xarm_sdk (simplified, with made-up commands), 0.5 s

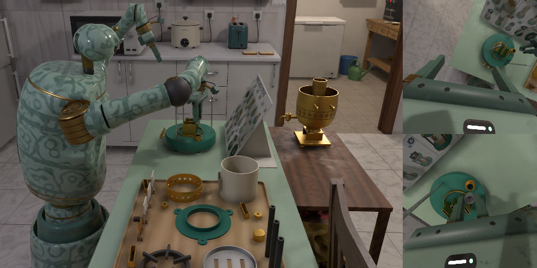R 541 55 154, 0 0 -100, -56 -83 0, 24. L 414 342 346, 42 0 -91, -1 -100 0, 110. Base. Camera 286 -1323 705, 18 90 -41, 98 -19 1
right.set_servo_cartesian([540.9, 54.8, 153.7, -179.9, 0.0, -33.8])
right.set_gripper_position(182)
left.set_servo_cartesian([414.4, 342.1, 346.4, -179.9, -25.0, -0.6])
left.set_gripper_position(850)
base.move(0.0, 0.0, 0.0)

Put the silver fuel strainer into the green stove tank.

right.set_servo_cartesian([540.8, 51.1, 117.9, -179.9, 0.1, -33.8])
right.set_gripper_position(0)
left.set_servo_cartesian([414.8, 341.8, 346.1, -179.9, -25.0, -0.6])
base.move(-0.1, -0.1, 0.0)
